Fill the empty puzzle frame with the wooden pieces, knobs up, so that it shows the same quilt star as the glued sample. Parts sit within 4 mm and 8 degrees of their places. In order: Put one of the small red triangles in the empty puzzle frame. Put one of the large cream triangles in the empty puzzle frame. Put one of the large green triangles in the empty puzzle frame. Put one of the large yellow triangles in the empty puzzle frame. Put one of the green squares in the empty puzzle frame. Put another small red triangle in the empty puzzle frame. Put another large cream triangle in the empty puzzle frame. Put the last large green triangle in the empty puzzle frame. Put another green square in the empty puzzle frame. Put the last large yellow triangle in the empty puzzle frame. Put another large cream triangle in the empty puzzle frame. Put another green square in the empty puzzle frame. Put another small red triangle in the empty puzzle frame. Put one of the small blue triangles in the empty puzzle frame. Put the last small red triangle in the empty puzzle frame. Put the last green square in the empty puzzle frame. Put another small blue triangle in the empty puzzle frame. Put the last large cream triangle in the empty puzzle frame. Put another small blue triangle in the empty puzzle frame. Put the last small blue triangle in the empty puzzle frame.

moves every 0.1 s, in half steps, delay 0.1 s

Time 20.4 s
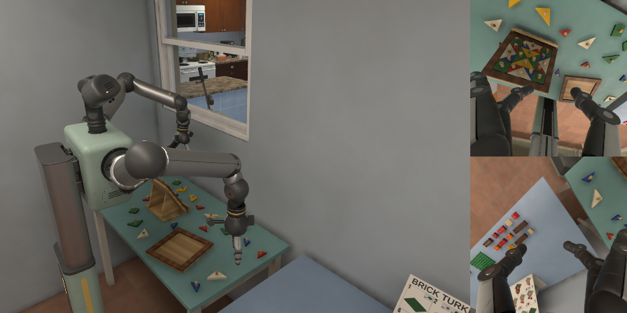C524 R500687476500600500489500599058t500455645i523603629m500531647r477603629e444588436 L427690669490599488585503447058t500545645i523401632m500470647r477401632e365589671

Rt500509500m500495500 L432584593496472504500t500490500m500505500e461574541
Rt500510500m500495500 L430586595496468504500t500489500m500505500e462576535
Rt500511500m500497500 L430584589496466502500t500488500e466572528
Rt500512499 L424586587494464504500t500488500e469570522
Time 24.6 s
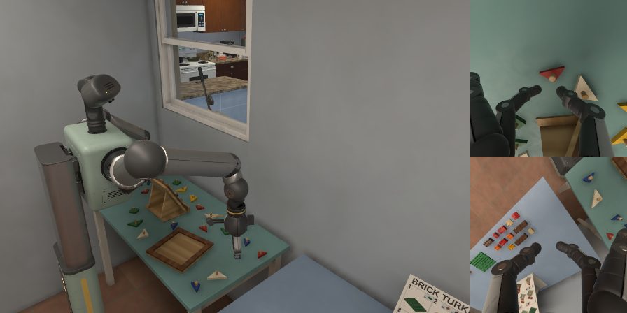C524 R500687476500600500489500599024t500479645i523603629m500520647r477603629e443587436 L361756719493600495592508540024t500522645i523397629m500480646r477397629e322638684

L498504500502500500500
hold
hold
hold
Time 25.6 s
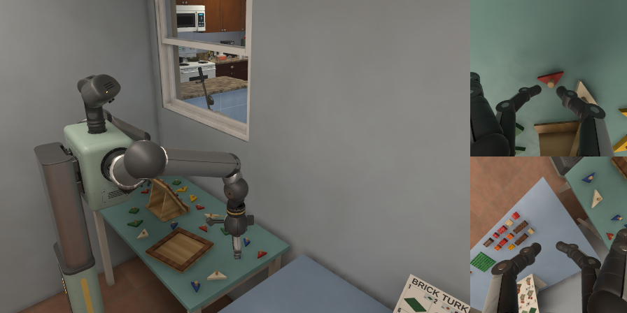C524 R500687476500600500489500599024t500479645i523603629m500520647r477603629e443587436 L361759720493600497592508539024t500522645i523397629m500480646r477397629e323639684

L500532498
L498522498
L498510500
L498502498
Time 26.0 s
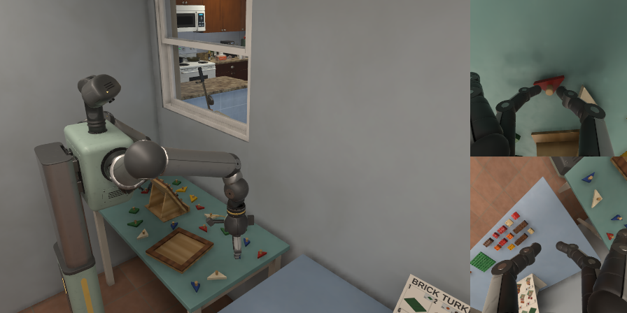C524 R500687476500600500489500599024t500479645i523603629m500520647r477603629e443587436 L361765720493600497592508539024t500522645i523397629m500480646r477397629e326642684

hold
hold
hold
L502500498
L504500498
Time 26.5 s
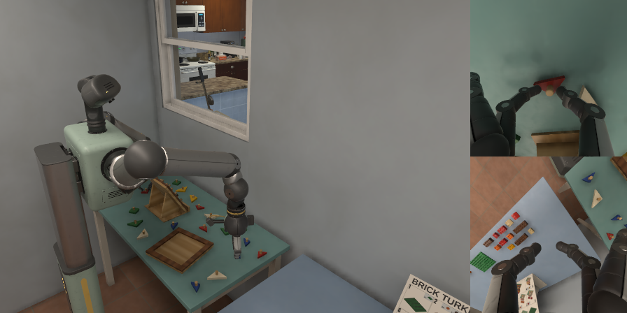C524 R500687476500600500489500599024t500479645i523603629m500520647r477603629e443587436 L361766720493600497592508539024t500522645i523397629m500480646r477397629e327643684

hold
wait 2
Lt500496500m500502501
Lt500494500m500504501
Lm500505500
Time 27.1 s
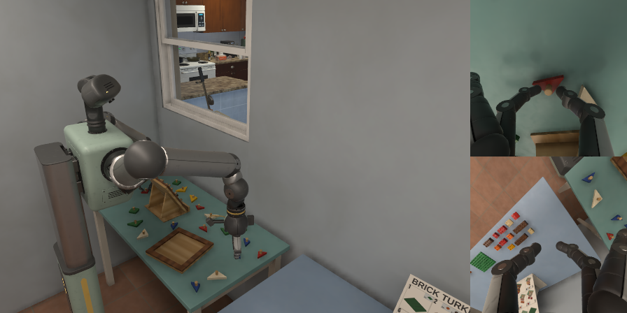C524 R500687476500600500489500599024t500479645i523603629m500520647r477603629e443587436 L362766720493600497592508539023t500521645i523397629m500480646r477397629e327643684

Lt500494500m500506500
Lt500494500m500506500
Lt500495500m500505500
Lt500499499m500502499
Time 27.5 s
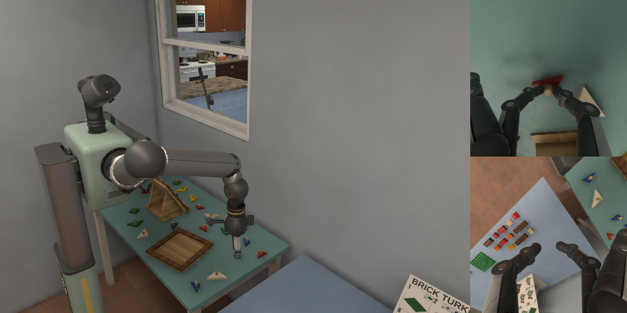C524 R500687476500600500489500599024t500479645i523603629m500520647r477603629e443587436 L362766720493600497592508539011t500515645i523397629m500486647r477397629e327643684

Lt500498499i500502502m500505498r500502502
Li500505504r500505504
Lt500496499i500506505m500505498r500506505
Li500505504r500505504
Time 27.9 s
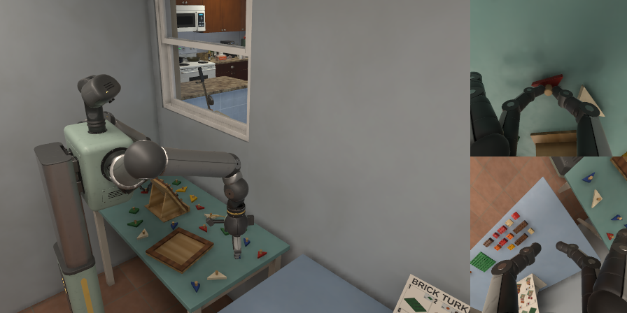C524 R500687476500600500489500599024t500479645i523603629m500520647r477603629e443587436 L362766720493600497592508539010t500514645i523400631m500487647r477400631e327643684

Li500504503r500504503
hold
L500492498
L500480498
L502458506e496474502
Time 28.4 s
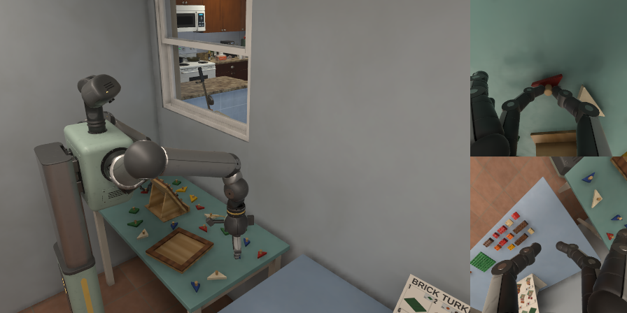C524 R500687476500600500489500599024t500479645i523603629m500520647r477603629e443587436 L362766720493600497592508539009t500514645i523405635m500487647r477405635e327642684

L509432519500498500500e498470504
L529430540500490500500e524476506
L549454565500482500500e573498511
L577476573500474502500
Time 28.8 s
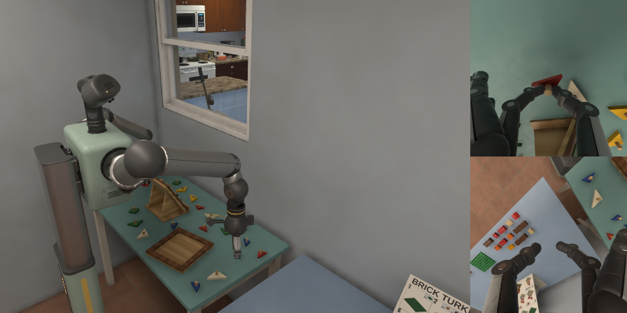C524 R500687476500600500489500599024t500479645i523603629m500520647r477603629e443587436 L365753724493600497590507542009t500514645i523405635m500487647r477405635e327637685

L598492559500464502500
L615498538500456500500
L621498508502452500500e644546468
L623496479502448500500e625538457
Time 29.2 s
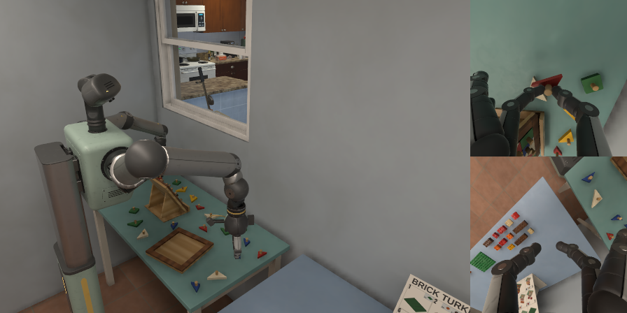C524 R500687476500600500489500599024t500479645i523603629m500520647r477603629e444587436 L386751737494600494576508564009t500514645i523405635m500487647r477405635e356644683

L615494456502448500500e594524463
L612496436502452500500e562512470
L601500423502454502500e537500483
L594500413500456500500
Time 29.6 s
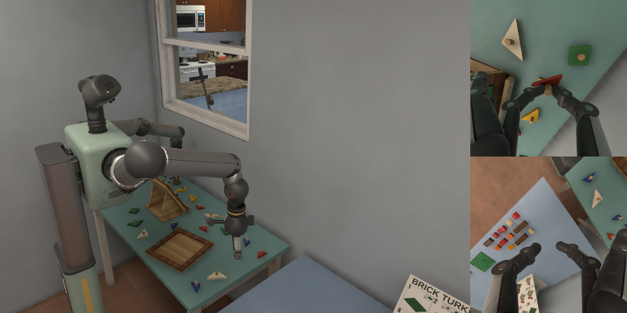C524 R500687476500600500489500599024t500479645i523603629m500520647r477603629e443587436 L412750729497600493547508588009t500514645i523405635m500487647r477405635e376649676

L590498406500458500500
L577498400500462500500
L573498393500464498500
L563498391500466500500
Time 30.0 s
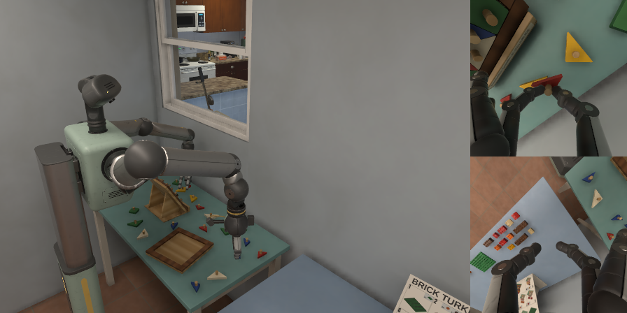C524 R500687476500600500489500599024t500479645i523603629m500520647r477603629e443587436 L431751711498600492520508598009t500514645i523405635m500487647r477405635e378648675

L560500384500470500500
L552498382500474498500
L544498377498476498500
L534500377498480500500e523512484
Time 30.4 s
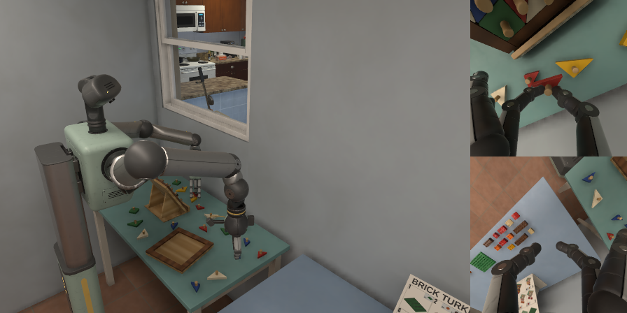C524 R500687476500600500489500599024t500479645i523603629m500520647r477603629e443587436 L445750686500600493496507600009t500514645i523405635m500487647r477405635e379651674

L527500372498484500500
L515500373500488500500
L505502369e529506480
L493504370e529504480
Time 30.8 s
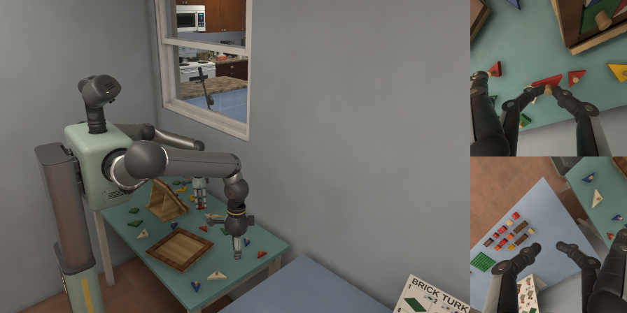C524 R500687476500600500489500599024t500479645i523603629m500520647r477603629e443587436 L453751655501600493481507598009t500514645i523405635m500487647r477405635e384655671

L481504375498504500500e527506480
L467506372498510500500e529502480
L456502383500516500500e527496482
L442504384498522500500e529494480
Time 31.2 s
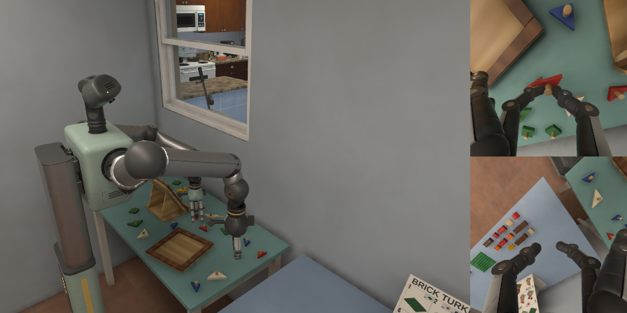C524 R500687476500600500489500599024t500479645i523603629m500520647r477603629e443587436 L450752626501600493483507598009t500514645i523405635m500487647r477405635e390655667

L430504391498528500500e525500480
L423504403498530500500e519510481
L426504423498530500500
L438504444500526500500
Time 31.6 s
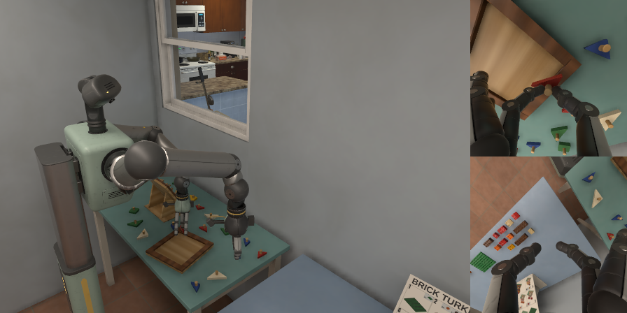C524 R500687476500600500489500599024t500479645i523603629m500520647r477603629e443587436 L435753602500600492503508600009t500514645i523405635m500487647r477405635e395655663

L460502469500516500500
L483500487498508500500
hold
L496500500
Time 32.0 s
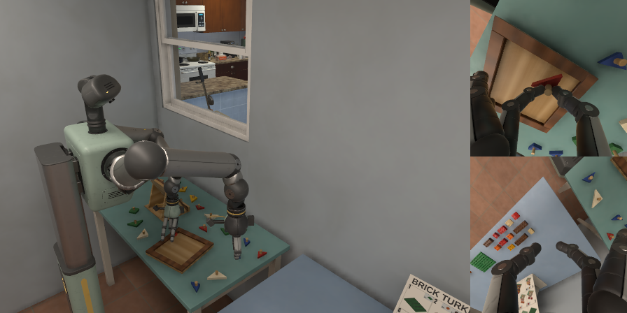C524 R500687476500600500489500599024t500479645i523603629m500520647r477603629e443587436 L427754594499600492516508598009t500514645i523405635m500487647r477405635e396658661

hold
L498498500
hold
L498498500502500500500
hold
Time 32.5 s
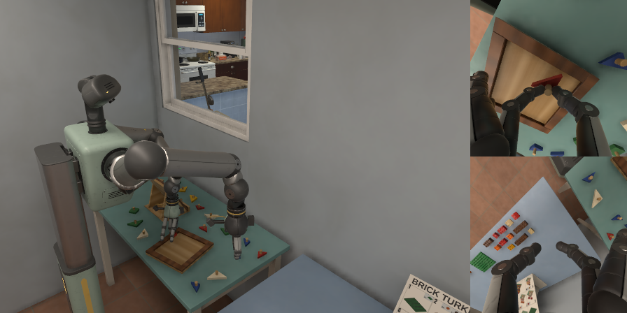C524 R500687476500600500489500599024t500479645i523603629m500520647r477603629e443587436 L426754594499600492517508598009t500514645i523405635m500487647r477405635e395658661

hold
hold
hold
L496498500
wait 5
L502502504502506498500
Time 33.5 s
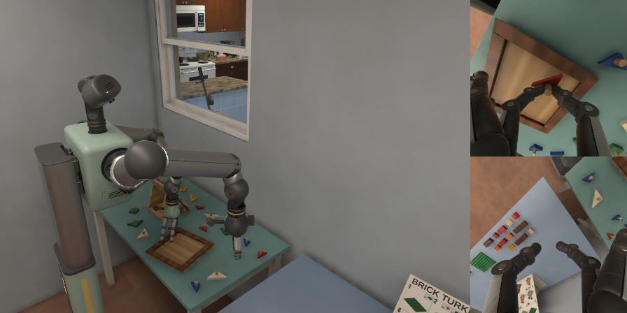C524 R500687476500600500489500599024t500479645i523603629m500520647r477603629e443587436 L426754594498600493517508598009t500514645i523405635m500487647r477405635e396658660

L508506505506510494500
L508514503506508494500
L504522502504506496500
L498520502
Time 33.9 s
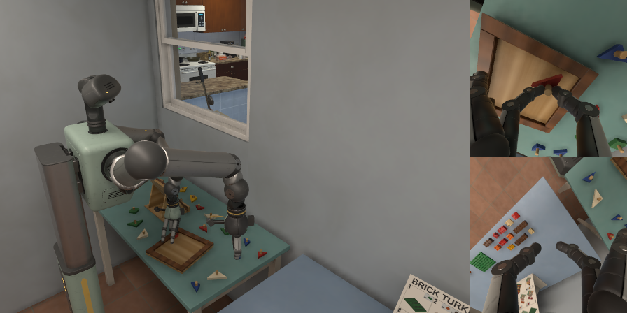C524 R500687476500600500489500599024t500479645i523603629m500520647r477603629e443587436 L428756594501600496523504597009t500514645i523405635m500487647r477405635e397658659

L498514500
L498508500
L496506500
L496506500
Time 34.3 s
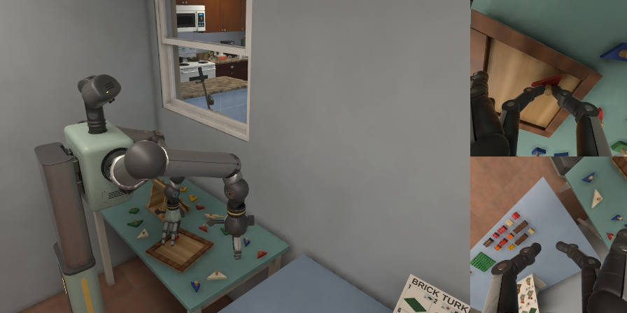C524 R500687476500600500489500599024t500479645i523603629m500520647r477603629e443587436 L428759595502600496523503597009t500514645i523405635m500487647r477405635e397660658

L498506500
L498508500
L498510500
L496508500
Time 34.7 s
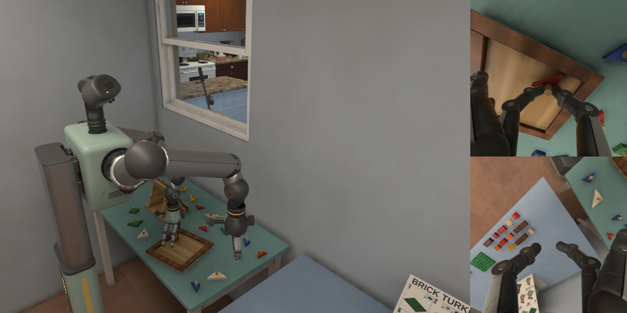C524 R500687476500600500489500599024t500479645i523603629m500520647r477603629e443587436 L428761594502600496523503597009t500514645i523405635m500487647r477405635e397661658

L496506500
hold
L498500500
L498500500
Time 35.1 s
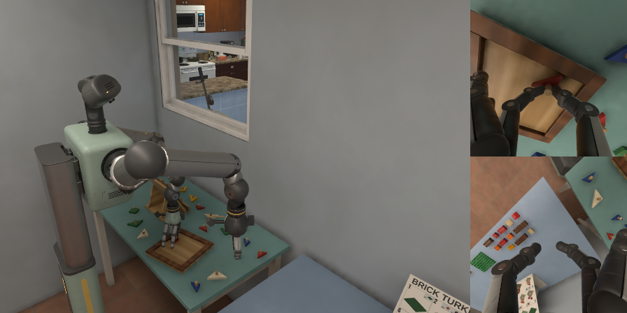C524 R500687476500600500489500599024t500479645i523603629m500520647r477603629e443587436 L428763595502600496523503597009t500514645i523405635m500487647r477405635e396662658

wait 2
Lt500497499m500503499
L498500500t500499500m500501500
Lt500501500m500499500
hold
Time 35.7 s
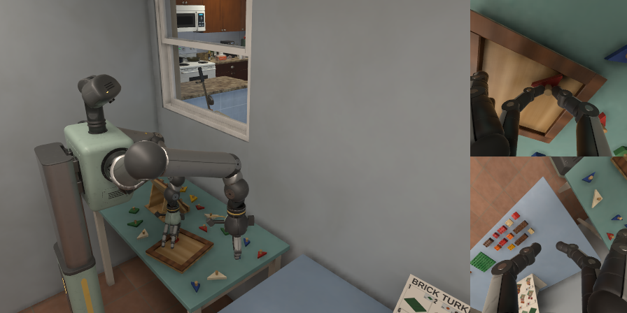C524 R500687476500600500489500599024t500479645i523603629m500520647r477603629e443587436 L428763595502600496523503597009t500514645i523405635m500487647r477405635e396662658

Lt500501500m500499500
L498496500t500502500m500499500
L496486502t500503500m500497500
L492472503t500507500i500498498m500494500r500498498
L474458508500494504500i500495496r500495496e503466514
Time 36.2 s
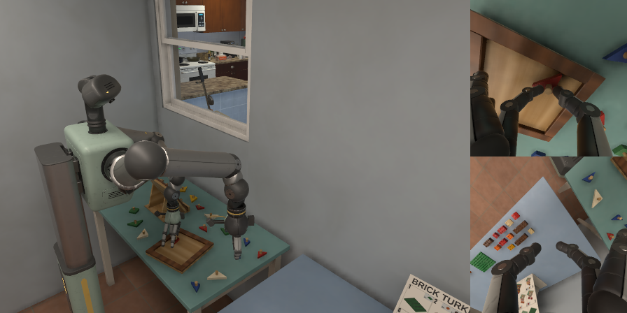C524 R500687476500600500489500599024t500479645i523603629m500520647r477603629e443587436 L428761595502600496523503597015t500516645i523405635m500484647r477405635e396662658

L451452515501488508500i500494495r500494495e501450520
L417468524499484512500e478466532
L392488530499478516500i500497497r500497497e455490541
L378498535499474516500i500498498r500498498e435504547
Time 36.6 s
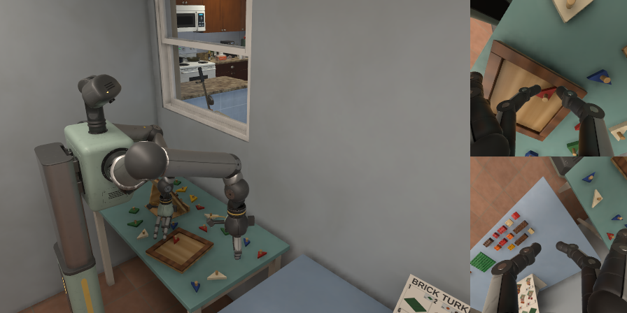C524 R500687476500600500489500599024t500479645i523603629m500520647r477603629e443587436 L414753599495600496513505599024t500522645i523400631m500480647r477400630e394654663

L376500537497476516500e423506547
L386510534495478516500i500499500r500499500e419510542
L406520527497480514500e428514531
L439524516499488510500e451514517
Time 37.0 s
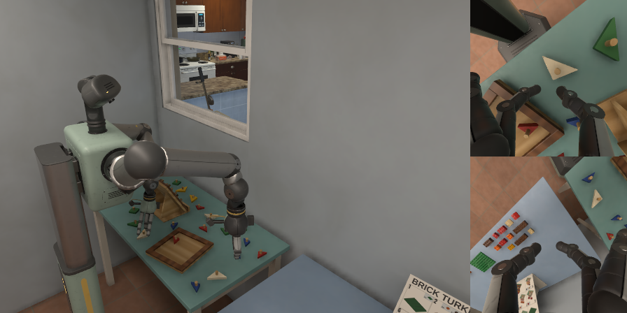C524 R500687476500600500489500599024t500479645i523603629m500520647r477603629e443588436 L389755606485599492494507600025t500522645i523397629m500480647r477397629e377655674

L468524508498494506500e474512506
L488514503
L496504502
hold
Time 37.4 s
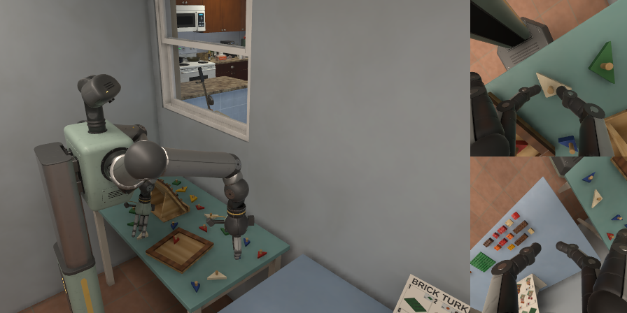C524 R500687476500600500489500599024t500479645i523603629m500520647r477603629e444587436 L383759608481598490490508599025t500522645i523398629m500480647r477398629e370658676

hold
hold
hold
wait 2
L504502502
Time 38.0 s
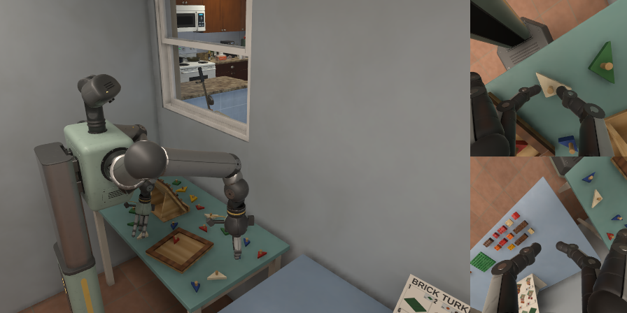C524 R500687476500600500489500599024t500479645i523603629m500520647r477603629e443587436 L383759608481598490490508599025t500522645i523398629m500480647r477398629e370658676

L510504503
L508512503
L504520504
L500524502
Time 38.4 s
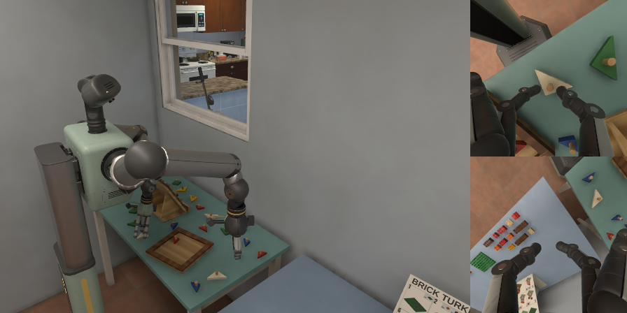C524 R500687476500600500489500599024t500479645i523603629m500520647r477603629e443587436 L385760608481598490490508599025t500522645i523398629m500480647r477398629e371658676

L498522500
L498514500
L498508500
hold
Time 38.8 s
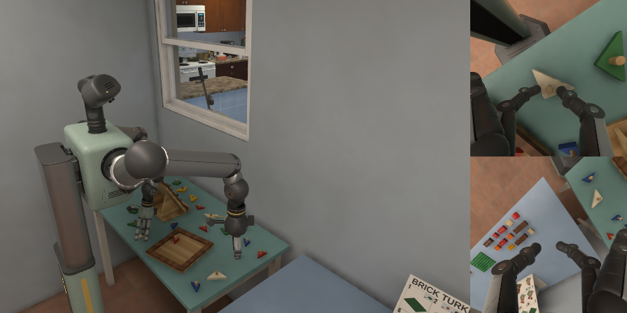C524 R500687476500600500489500599024t500479645i523603629m500520647r477603629e443587436 L385765609481598490490508599025t500522645i523398629m500480647r477398629e371661675

hold
Lt500500499
hold
Lt500497500m500503500
Lt500495500m500506499
L496500500
Lt500495500m500506500
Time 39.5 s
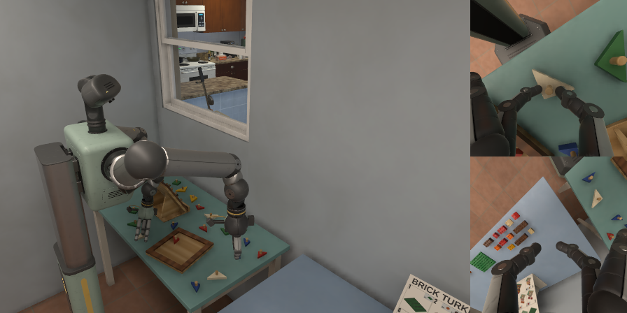C524 R500687476500600500489500599024t500479645i523603629m500520647r477603629e443587436 L385765609481598490490508599021t500520645i523398629m500482647r477398629e371661675

Lt500495500m500505500
Lt500495500m500505500
Lt500499500m500503500
Lt500498499i500501501m500504498r500501501
Li500502502r500502502
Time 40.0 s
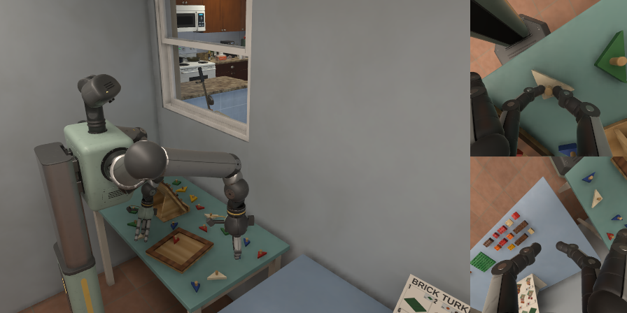C524 R500687476500600500489500599024t500479645i523603629m500520647r477603629e443587436 L385766609481598490490508599011t500515645i523398630m500487647r477398629e370661675

Lt500496499i500503503m500506498r500503503
Lm500505499
hold
hold
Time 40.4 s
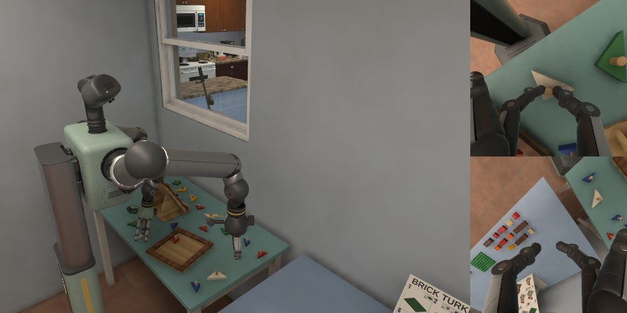C524 R500687476500600500489500599024t500479645i523603629m500520647r477603629e443587436 L385766609481598490490508599010t500515645i523400632m500488647r477400632e370661675

Lt500498499i500501501m500504498r500501501
Lt500499500i500501500m500501500
Lt500501500i500499500m500499500r500499500
hold
Lt500501500i500498498m500499500
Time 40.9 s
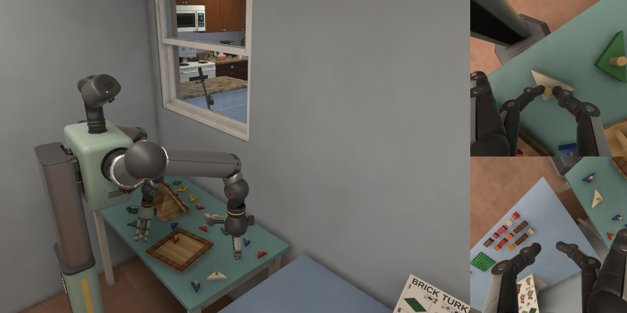C524 R500687476500600500489500599024t500479645i523603629m500520647r477603629e443587436 L385766609481598490490508599011t500515645i523403634m500487647r477401633e370661675

Lt500502500m500499500
Lt500503500m500497500
Lt500506499i500499499m500494499r500498499
Li500498498r500497498
Li500497498
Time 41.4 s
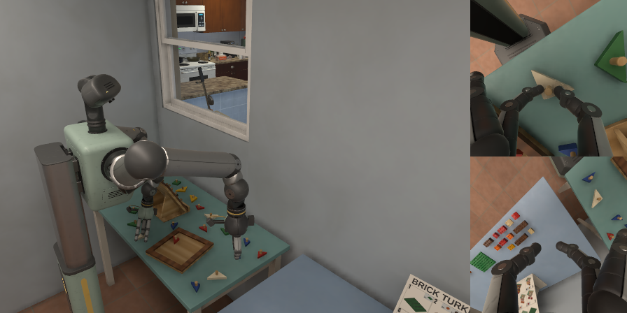C524 R500687476500600500489500599024t500479645i523603629m500520647r477603629e443587436 L385766609481598490490508599017t500518645i523401632m500484647r477401632e370661675

Lt500501500r500498498
Lr500499499
L498498500r500497498
L498490500
